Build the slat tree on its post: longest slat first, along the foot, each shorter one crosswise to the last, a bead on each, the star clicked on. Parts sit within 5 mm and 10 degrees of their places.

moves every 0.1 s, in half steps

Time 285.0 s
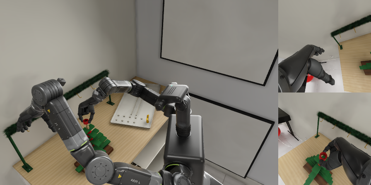C535 R427678438489590459403500524014t515526624i516565625m507545562r490542556l478542551e493676509 L401637386500600500598500479096t515512623i521394624m504394625r487393622l472396602e464649350

R504498500
Rt502512498i501490498r499501499
R502502500500500498500
R502506500502500496500
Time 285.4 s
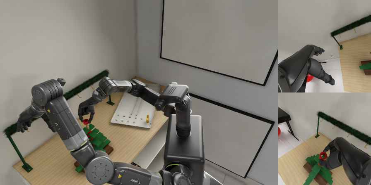C535 R427679438490591459403501524014t516527624i515566626m507545562r489543556l478542551e493676509 L401638386500600500598500479096t515512623i521394624m504394625r487393622l472396602e464649350

R502510500502500496500
R504510500
R504510500
R502510500t500510497
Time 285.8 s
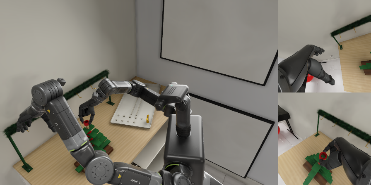C535 R427681439491591460403502524013t516527624i515566626m507545562r489543556l478542551e493677509 L401638386500600500598500479096t515512623i521394624m504394625r487393622l472396602e464649350

R502512500
R502512498
R502512498
R502510500
